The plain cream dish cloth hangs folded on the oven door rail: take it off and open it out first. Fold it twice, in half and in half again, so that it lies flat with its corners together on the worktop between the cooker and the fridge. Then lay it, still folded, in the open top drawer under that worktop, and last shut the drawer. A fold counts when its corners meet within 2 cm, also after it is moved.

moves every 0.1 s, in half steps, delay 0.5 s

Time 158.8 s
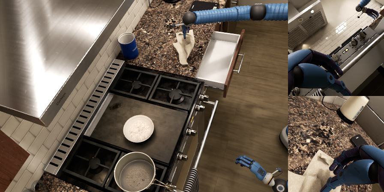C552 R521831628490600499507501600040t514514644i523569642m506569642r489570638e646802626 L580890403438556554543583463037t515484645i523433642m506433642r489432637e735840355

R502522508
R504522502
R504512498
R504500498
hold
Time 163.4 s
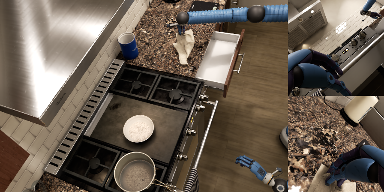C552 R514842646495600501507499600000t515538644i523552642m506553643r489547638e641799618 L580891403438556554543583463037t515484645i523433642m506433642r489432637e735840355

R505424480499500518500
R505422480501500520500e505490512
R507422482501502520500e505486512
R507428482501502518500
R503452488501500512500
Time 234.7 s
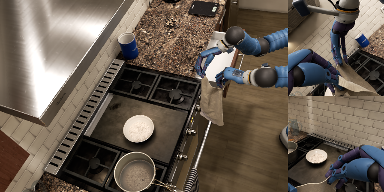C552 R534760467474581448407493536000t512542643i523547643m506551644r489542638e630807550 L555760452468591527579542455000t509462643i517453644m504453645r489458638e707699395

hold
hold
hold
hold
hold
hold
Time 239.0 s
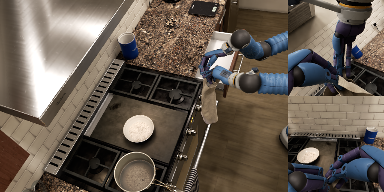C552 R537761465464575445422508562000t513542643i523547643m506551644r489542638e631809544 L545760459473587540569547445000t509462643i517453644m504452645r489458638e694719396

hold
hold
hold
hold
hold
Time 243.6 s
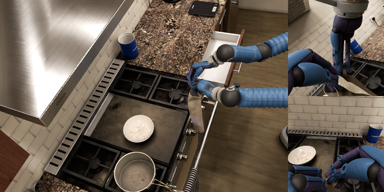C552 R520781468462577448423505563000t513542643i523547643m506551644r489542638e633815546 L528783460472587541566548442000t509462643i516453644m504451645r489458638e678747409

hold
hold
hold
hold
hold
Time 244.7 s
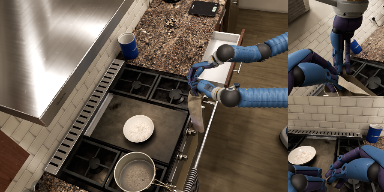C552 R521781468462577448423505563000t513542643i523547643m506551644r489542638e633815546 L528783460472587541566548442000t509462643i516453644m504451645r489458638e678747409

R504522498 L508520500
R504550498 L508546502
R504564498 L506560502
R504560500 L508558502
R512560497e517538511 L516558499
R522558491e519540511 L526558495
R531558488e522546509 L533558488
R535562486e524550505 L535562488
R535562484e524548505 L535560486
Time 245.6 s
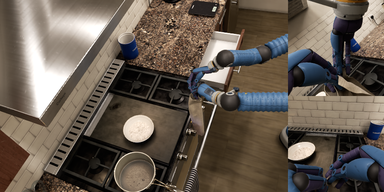C552 R521792468462577448423505563000t513542643i523547643m506551644r489542638e635821547 L528793460472587541566548442000t509462643i516453644m504451645r489458638e678751407

R535560484e524546505 L535560486
R535558486e524544505 L537560486
R537554486e526542505 L539558486
R539552486500498502500 L539558484502500502500
R539552484502498502500 L539558486502500504500
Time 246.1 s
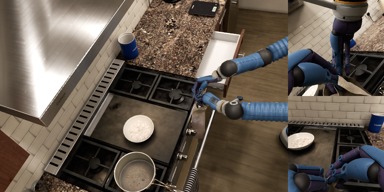C552 R527809465462576448423505563000t513542643i523547643m506551644r489542638e640833551 L535810458471587541566549442000t509462643i516453644m504451645r489458638e681756397

R539552484502498502500 L539560484502500504500
R539550484502498502500 L539558484502500504500
R539552484502498502500e524534507 L539560486
R539552484e524532509 L541558486502500502500
R541546486502498502500 L541558484502498504500
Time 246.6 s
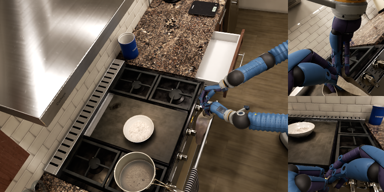C552 R535824462462576448422504563000t513542643i523547643m506551644r489542638e647845554 L543825455471586541565549442000t509463643i516454643m504451645r489458638e687763384

R545544484504496504500 L543558484504498508500
R551540481507492512500 L549556485509498518500
R557536477511490517500 L553556481511496525500
R561532477513490519500 L553554479514494529500e578664462
R559530477513490519500 L551550481514492529500e581664480
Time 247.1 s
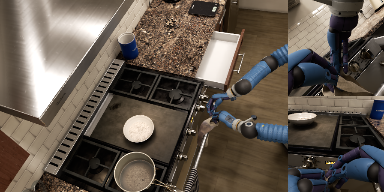C552 R547841457462577448421502562000t513542643i523547643m506551644r489542638e654856556 L554844451468585542564552444000t509463643i516454643m504451645r489458638e693775372

R553532483513490519500 L547552484514492529500e578662500
R549536485513490519500 L539554488516494529500e573658520
R543540488513490523500 L532556490516494531500e566654541
R539544488513490525500 L526558495516492533500e561648559
R536546490515490527500e519514527 L522560495516490535500e554640577
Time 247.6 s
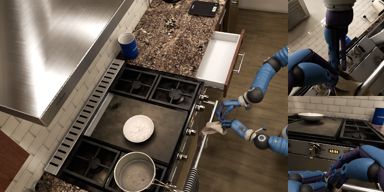C552 R561851452455576452418486555000t512542643i523547643m506551644r489542638e662865561 L566859446450573547554569451000t509463643i516454643m504451645r489458638e709805359

R534550492515492527500e519514525 L518564497518490537500e545628590
R530550492513492527500e519514521 L516564499518492537500e531608599
R528552495513492525500e519514519 L512564501516492535500
R522548497513494523500 L506558504516492531500
R518546497511496519500i497485492 L502554506513494527500
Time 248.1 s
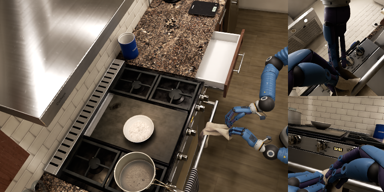C552 R571861449445571457418464545000t512541643i522546643m506551644r489542638e669871568 L574872443432552551537585463000t509463643i516454643m504451645r489458638e729845363

R514544499509498516500 L496550506511496525500
R508542502507500514500 L492546506511498523500e446502575
R506542502507500514500t505528494 L490546508511498523500e432490580
R504542502507502514500m499485493 L490542507511498523500
R504530502505502510500e504504494 L494528508507498516500
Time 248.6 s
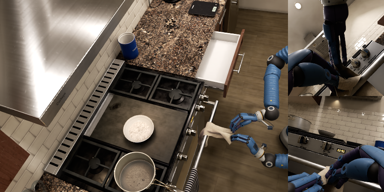C552 R578876447430561462428438532000t512541642i522546643m506551645r489542638e674874574 L577889442416518551508598480000t509464643i516454643m504451645r489458638e737870386

R504510500 L498508504502500506500
hold
L502494500
hold
hold
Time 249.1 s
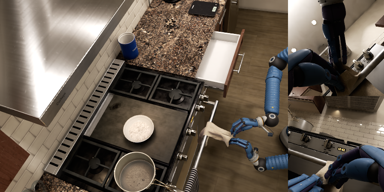C552 R579888447423554467437427528000t512541642i524543642m506551645r489542638e678878574 L574901444413493550486599490000t509464643i516455643m505451645r489458638e724872407

L502496500
R500498500
hold
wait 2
R500474500496500494500 L506472496495500488500
R498454498493500486500 L512450491491502478500
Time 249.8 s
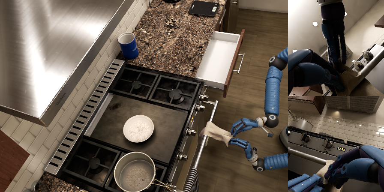C552 R579889447422554467438427528000t512541642i524543642m506551645r489542638e678878574 L574901444414492550485598490000t509464643i516455643m505451645r489458638e721871411

R498440496491502482500e486490493 L517436489487504473500
R498438496489502481500e483488489 L518432491484504469500
R494434500489502479500e483488489 L516428491484504467500
R494434500489502479500e483488485 L512426493484506465500
R488434503489504479500e479486481 L506422498484506465500
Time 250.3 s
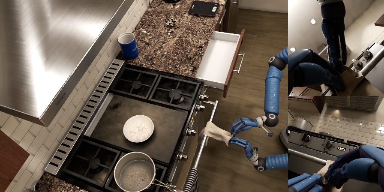C552 R579886447424556466435430529000t512541642i524543642m506551645r489542638e678878574 L574899444413499550492599488000t509464643i516455643m505451645r489458638e724872407

R478430507487506477500e477484475 L498416500484508467500
R472426509485508475500e474482469 L492412504484510467500
R469428512485510473500e474478465 L488410505486510469500
R469434512485510475500e474478463 L486416507486508471500e441358439
R471440512487510479500e476478465 L484424507487508473500e440358455
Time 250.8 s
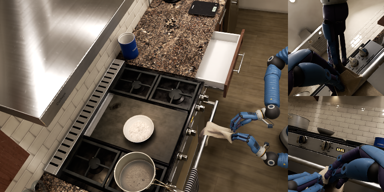C552 R578871447435565461424447537000t512542642i524543642m506551645r489542638e674875573 L578883442420532551521594474000t509464643i516454643m505451645r489458638e738867379

R473446511487508479500e476480467 L484430507489508473500e436354469
R467444516487510481500e476476467 L479428511489508475500e431350486
R457444520489512485500e474472469 L469426518489510479500
R451446523489512489500e472470471 L457426522489512483500
R447452525491512490500e473470475 L451430523491512486500
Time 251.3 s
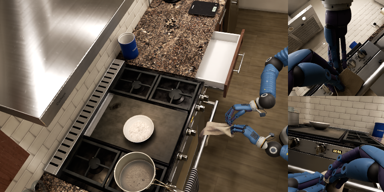C552 R571855448447573456418469548000t512542643i524543642m506552645r489542638e667869565 L576864443435557550542582461000t509464643i516455643m505451645r489458638e728835357

R447454527491512490500e473470475 L447432527491510488500
R445452525492514492500e473466475 L447432527491510488500
R447454525492514492500 L449432527491512488500
R447452525492512492500 L449432527491512488500
R447454525492512492500 L447434527491510488500
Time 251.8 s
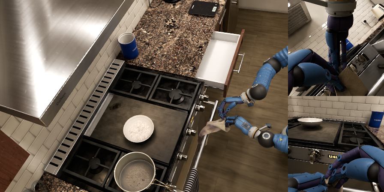C552 R559840453455575452420490559000t512542643i524543641m506552645r489542638e661863557 L568845446455575549554566448000t508464643i516455643m505450645r489458638e711796354

R447454525492514492500 L447434527491510488500
R449460525492512492500 L451442527492510490500
R453468522494510494500 L455454524494508492500
R461484518 L463474520496504494500
R469496514498502500500e488482501 L471496516
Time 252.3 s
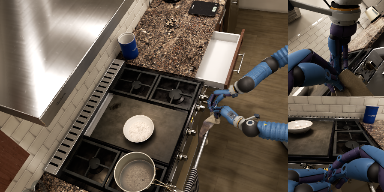C552 R544829459456575451427501568000t512542643i524543641m506552645r489542638e654854551 L553829453468582547555556438000t508464643i516455643m505450645r489458638e694770371

R484512507500502500500e496496504 L486512507
R502520498e504508500 L504522498
R518524491e512518499 L517526489500500502500
R525526489 L525530489
R527528489 L529532488
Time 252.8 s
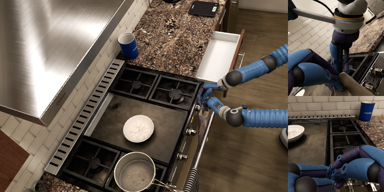C552 R531822465456575451433509573000t512542643i524543641m506552645r489542638e648845547 L541818459478587544554548431000t508463643i516455643m505450645r489458638e682761394

R527530489 L529534488502502500500
R527530489 L529532488
R527530489 L529532488
R529528486 L529530486502500500500
R531526486 L531532486
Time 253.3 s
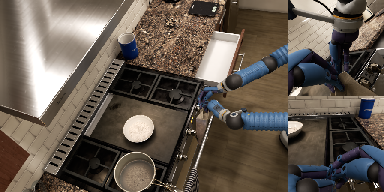C552 R533829464456575451433509574000t512542643i524543641m506552645r489542638e649848548 L543826458478587544554549431000t508463643i516455643m505450645r489458638e682765393

R533524486502498502500e516518505 L535534484504500502500
R535524484506494506500e515518511 L537534484504498506500
R535520484508494508500e515520511 L539536484504494508500
R539524484508494508500e516522509 L541536484506494508500
R537520484506494508500i495488494 L541536482507494510500
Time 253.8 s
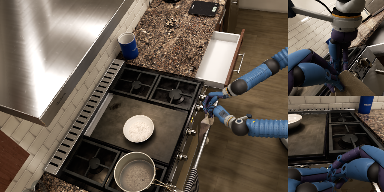C552 R540838461455575451433509574000t512542643i524543641m506552645r489542638e655855548 L550836455478586546553550432000t508464643i516455643m505450645r489458638e686769385

R537520484508492508500 L539536484507494510500
R539522484510490509500 L539540486511494513500
R539522484511488511500 L539542486513492519500
R541524484511486513500 L539548484515488523500
R541524482513486513500 L537546484515488525500
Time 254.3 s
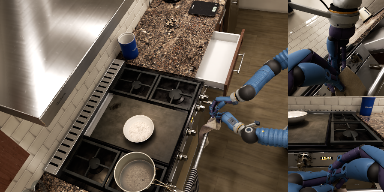C552 R549845457453575453430500571000t512542643i524543641m506552645r489542638e659861551 L560846451472583549553556436000t508464643i516455643m505450645r489458638e694778371

R539524482513486513500e511512523 L537548484515488525500
R539526484513486513500e509510526 L537548486515488527500
R530518490509490510500 L527536489513492519500
L512516495507496510500
R502498502500498500500
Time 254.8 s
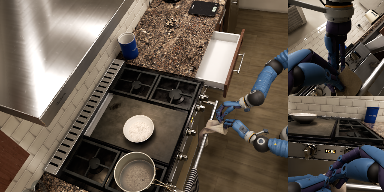C552 R559852453450575456423486563000t511543642i523543642m506552645r489542638e664866556 L569858447454571553547570447000t508464643i516455643m505450645r489458638e708802359

hold
hold
L502496502
L502496502
R500496504 L500496504
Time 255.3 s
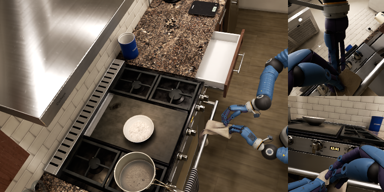C552 R566857449448574457420475554000t511543642i523543641m506552645r489542638e667869561 L574866444440557556539582457000t508464643i516455643m505450645r489458638e724832358

R500496504
hold
R502496504
hold
hold
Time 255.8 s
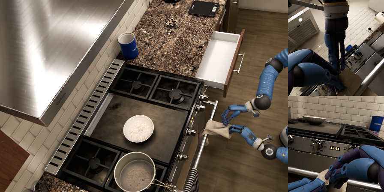C552 R566857450448574457420475554000t511543642i523543641m506552645r489542638e667869562 L574866444440557556539582457000t508464643i516455643m505450645r489458638e724832358

hold
hold
R514506499505494510500 L506510502507494514500
R526516499511486519500 L510524497513488527500
R530522498513482523500 L514536495516484531500
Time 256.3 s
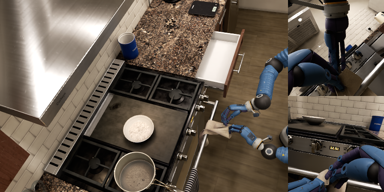C552 R566857450448574457420476554000t511543642i523543641m506552645r489542638e667869562 L574866444440557556539582457000t508464643i516455643m505450645r489458638e724832359

R528516499513484523500 L512530495518484531500
R528520499513484523500i496488494 L512532495518484531500
R528522499513486523500e508502538 L510530495518486533500
R524522501511492527500e512504531 L506528498518490531500
R524522499512494533500i498487493 L504524500520494529500
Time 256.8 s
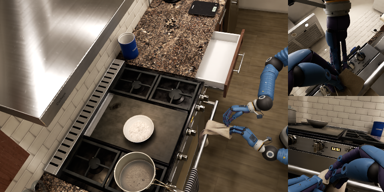C552 R569860450445572458419465547000t511543642i523543641m506552645r489542638e668870566 L575869444431546555530588464000t508464643i516455643m505451645r489458638e729844363

R524524501514496535500t508527494m499482491 L504522500519498527500
R522526501514498535500 L504520502519498527500
R520526499512498535500t508528494m499481491 L502518502519498527500
R518524499512498533500i496493497e506506508 L502518502519498525500
R512512499507500520500e500500504 L500508500513498515500
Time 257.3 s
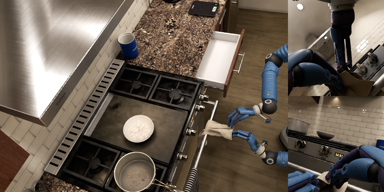C552 R575865450435564459424444534000t509543642i521543642m506553647r489542638e671872576 L576875442417519552509597480000t508464643i516455643m505451645r489458638e738870384

Rt508527493i497493496 L500500502504500506500
R502494500i497492495 L502492500500500502500
hold
hold
hold
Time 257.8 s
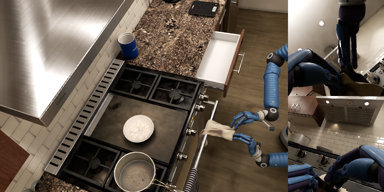C552 R579872450418545464446419523000t509544642i522537639m505554647r489542638e675875580 L576880442415488551485599498000t508464643i516455643m505451645r489458638e732875402

R502496498i499491495
R502496496 L502496496
hold
Ri497493496
Ri497494497
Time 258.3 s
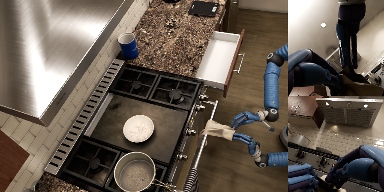C552 R579872450417543465448418523000t508544641i520538640m505553647r489542638e675875580 L576880442415485551482598499000t508464643i516455643m505451645r489458638e731875404

hold
R502496500500500502500
Ri498493496
hold
hold
hold
